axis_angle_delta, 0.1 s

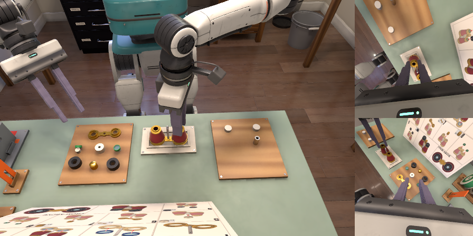R 464 -209 117, 49 38 -79, 62 -79 0, 35. L 504 57 68, 0 0 -100, 93 -37 0, 26. Base. Camera 890 24 559, -64 5 -76, 11 99 -3

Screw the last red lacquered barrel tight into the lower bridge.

right position: 0.0 0.0 0.0
left position: 0.0 0.0 0.0; rotation: 0.00 0.00 1.00 2.4
